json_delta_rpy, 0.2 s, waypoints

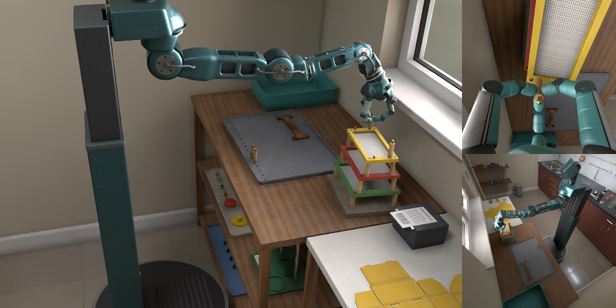R 739 -78 241, -2 1 -100, -89 46 2, 8, tips 0 -12 136, 12 7 136, -11 6 136. Base. Camera -92 -1473 1056, 21 83 -52, 97 -24 0

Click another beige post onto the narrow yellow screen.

{"arm": {"position": {"x": 0.2, "y": -0.1, "z": 0.6}, "rotation": {"roll": -0.1, "pitch": 0.0, "yaw": 0.0}, "grip": 0.07, "thumb": {"thumb_x": 0.0, "thumb_y": -1.5, "thumb_z": 0.0}, "index": {"index_x": 1.0, "index_y": 0.5, "index_z": 0.0}, "middle": {"middle_x": -1.0, "middle_y": 0.5, "middle_z": 0.0}}, "base": {"forward": -0.1, "left": 0.0, "turn_left": 0.0}}
